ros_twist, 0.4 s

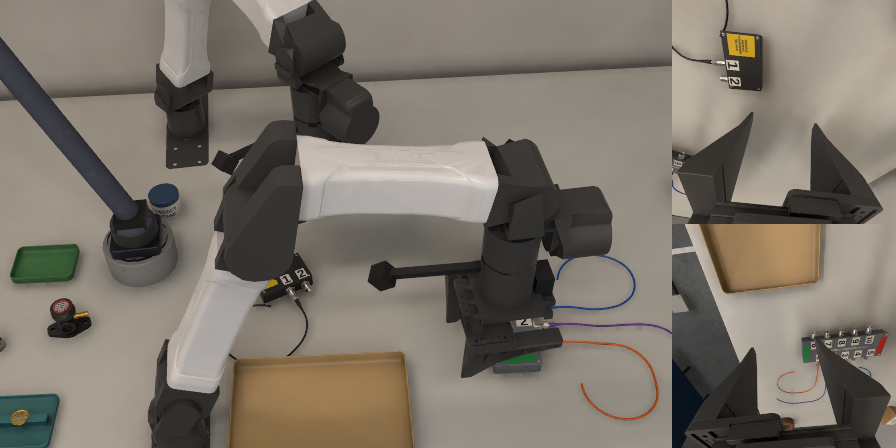R 397 -294 118, 0 2 -100, -2 100 2, 75. L 225 6 89, 2 3 -100, -23 97 2, 75. Camera 226 -893 931, 4 71 -71, 99 -11 -4

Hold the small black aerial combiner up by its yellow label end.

right_twist: {linear: {x: 0.000, y: 0.000, z: 0.000}, angular: {x: 0.00, y: 0.00, z: 0.00}}
right_gripper: {position: 0.075}
left_twist: {linear: {x: -0.107, y: -0.167, z: -0.041}, angular: {x: -0.01, y: -0.03, z: 0.11}}
left_gripper: {position: 0.075}
